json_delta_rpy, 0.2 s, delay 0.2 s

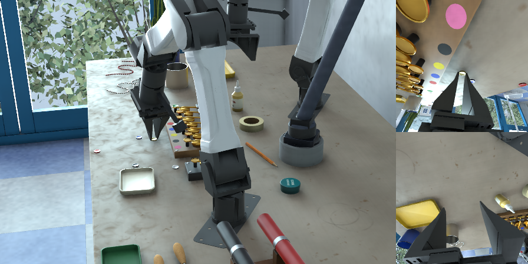R 251 -348 115, 5 5 -100, -56 83 1, 75. L 360 43 14, 31 -26 -92, 65 76 0, 14. Camera -344 1312 705, 38 -82 -43, -91 -41 -3

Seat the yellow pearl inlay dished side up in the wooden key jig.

{"left": {"position": {"x": 1.4, "y": -1.3, "z": 0.0}, "rotation": {"roll": -0.4, "pitch": -0.5, "yaw": 0.0}, "grip": 0.17}}
